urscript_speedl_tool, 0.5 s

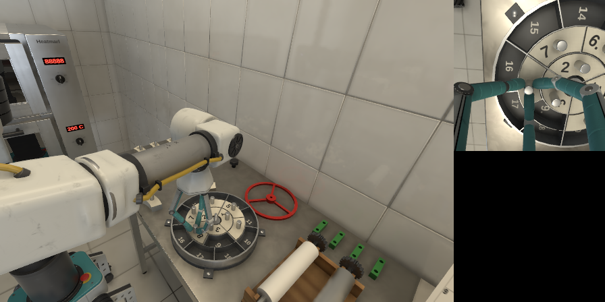R -51 485 402, 0 100 -1, 96 0 27, 12, tips 0 -13 199, 11 6 199, -11 6 200. Base. Camera 543, 4 51 86, 100 -7 0

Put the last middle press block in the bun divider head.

speedl(in_tool([0.102, 0.007, -0.053, 0.00, 0.00, 0.00]), a=5)
rq_move(210)
set_thumb([0.000, -0.017, 0.001])
set_index([0.015, 0.009, 0.001])
set_middle([-0.017, 0.010, 0.001])
set_base([0.000, 0.000, 0.000])
